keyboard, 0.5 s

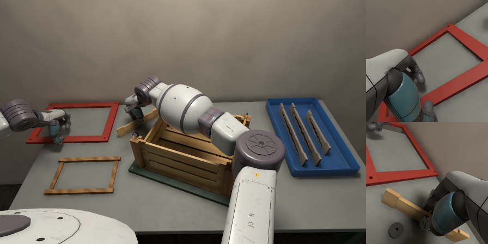R -226 727 743, 0 100 -1, -63 1 78, 5, tips 21 44 154, 30 69 155, 6 70 154. L -533 728 668, 0 100 0, -1 0 -100, 26, tips 24 -26 134, 25 -91 135, 8 -54 93. Base. Camera 764, -2 71 71, 100 3 0

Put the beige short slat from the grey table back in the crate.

R> r31 x5 thumb 2 13 -5 index -1 -10 -4 middle 0 -4 -1
